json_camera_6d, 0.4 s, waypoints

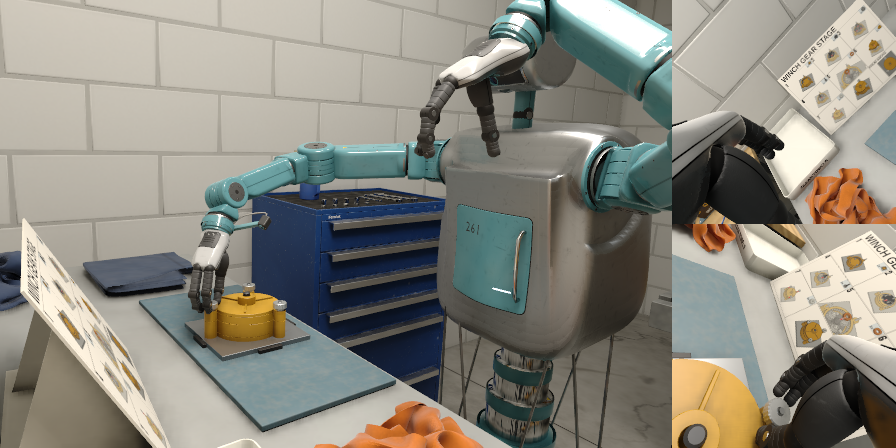R -241 151 972, -3 98 19, -21 17 -96, 32, tips 15 23 124, 21 70 125, 4 70 125. L 159 -98 643, -4 98 18, 87 -5 49, 96, tips 15 12 123, 21 -106 124, 4 -106 125. Base. Camera 1226, 4 -98 -18
{"right": {"position": [-0.241, 0.151, 0.972], "rotation": [0.977, 0.073, -0.202, -0.212, 0.174, -0.962], "gripper": 0.032, "thumb": [0.015, 0.023, 0.124], "index": [0.021, 0.070, 0.125], "middle": [0.004, 0.070, 0.125]}, "left": {"position": [0.159, -0.098, 0.643], "rotation": [-0.487, -0.177, 0.855, 0.872, -0.054, 0.486], "gripper": 0.096, "thumb": [0.015, 0.012, 0.123], "index": [0.021, -0.106, 0.124], "middle": [0.004, -0.106, 0.125]}, "base": [0.000, 0.000, 0.000]}

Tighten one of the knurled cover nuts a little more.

{"right": {"position": [-0.242, 0.151, 0.971], "rotation": [0.976, 0.080, -0.201, -0.212, 0.169, -0.963], "gripper": 0.023, "thumb": [0.015, 0.029, 0.124], "index": [0.021, 0.067, 0.126], "middle": [0.004, 0.065, 0.125]}, "left": {"position": [0.159, -0.098, 0.643], "rotation": [-0.487, -0.177, 0.855, 0.873, -0.054, 0.486], "gripper": 0.096, "thumb": [0.015, 0.012, 0.123], "index": [0.021, -0.106, 0.124], "middle": [0.004, -0.106, 0.125]}, "base": [0.000, 0.000, 0.000]}
